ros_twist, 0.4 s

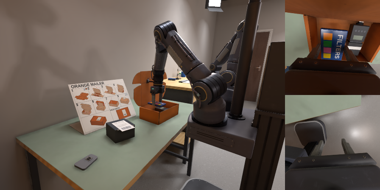R 202 -392 148, 0 0 -100, -1 -100 0, 58. L 449 24 120, 0 0 -100, 0 -100 0, 74. Base. Camera -134 883 415, 63 -75 -23, -76 -65 2

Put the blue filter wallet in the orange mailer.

right_twist: {linear: {x: 0.000, y: 0.000, z: 0.000}, angular: {x: 0.00, y: 0.00, z: 0.00}}
right_gripper: {position: 0.058}
left_twist: {linear: {x: 0.006, y: -0.002, z: -0.074}, angular: {x: 0.00, y: 0.00, z: 0.00}}
left_gripper: {position: 0.064}
cmd_vel: {linear: {x: 0.000, y: 0.000}, angular: {z: 0.000}}
